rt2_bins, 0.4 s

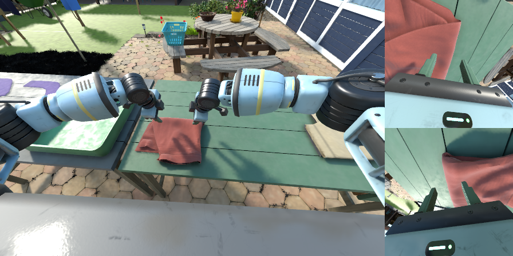R 583 12 908, 39 22 -89, -92 1 -40, 60. L 585 176 908, 37 -12 -92, 93 -4 37, 57. Base. Head 3 52. Camera 171 4 1343, 61 3 -79, 5 -100 0

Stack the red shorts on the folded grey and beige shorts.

0 145 129 123 122 173 124 109 146 138 123 135 172 130 110 128 128 128 128 128
